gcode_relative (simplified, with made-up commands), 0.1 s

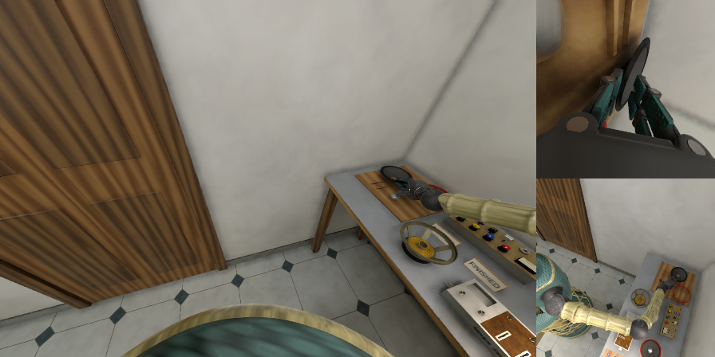R 977 -492 48, 92 8 -38, 37 3 93, 22. Base. Camera 133 19 666, 74 18 -65, 24 -97 0

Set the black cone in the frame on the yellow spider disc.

G91 G1 X1.4 Y0.7 Z1.7
